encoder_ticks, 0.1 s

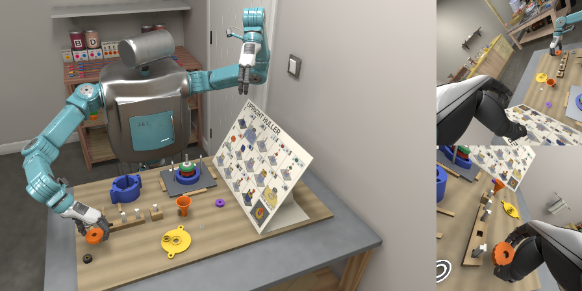R joints 77 44 -48 66 90 -77 -48, 633 -303 69, 1 0 -100, 51 86 1, 51, tips 16 13 125, 24 79 125, 6 79 125. L joints 125 41 -50 77 89 -110 11, 520 262 449, 0 1 -100, -86 50 0, 68, tips 15 -5 124, 23 -88 126, 7 -88 125. Torso joints 204. Base. Camera 1429 -210 881, -77 32 -55, 38 93 1
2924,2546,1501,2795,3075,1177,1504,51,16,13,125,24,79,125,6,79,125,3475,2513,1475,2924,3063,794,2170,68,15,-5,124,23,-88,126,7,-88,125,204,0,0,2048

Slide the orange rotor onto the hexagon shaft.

2959,2566,1509,2891,3057,1148,1634,36,16,30,123,23,70,124,6,72,124,3475,2513,1475,2924,3063,794,2170,68,15,-5,124,23,-88,126,7,-87,125,204,0,0,2048
